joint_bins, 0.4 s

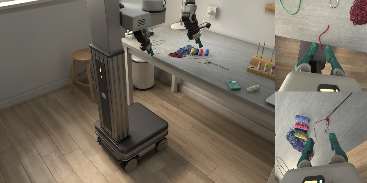R joints 4 53 -16 141 -17 -42 -146, 333 -289 885, 45 -12 -88, -47 -88 -12, 41. L joints 2 110 36 124 22 -88 147, 186 -10 773, 47 -1 -88, -4 -100 -1, 18. Torso joints 773. Camera -835 -1164 1456, 52 66 -54, 78 -63 -3

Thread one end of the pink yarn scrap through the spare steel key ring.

128 127 128 128 128 128 128 145 129 138 130 115 126 129 128 62 127
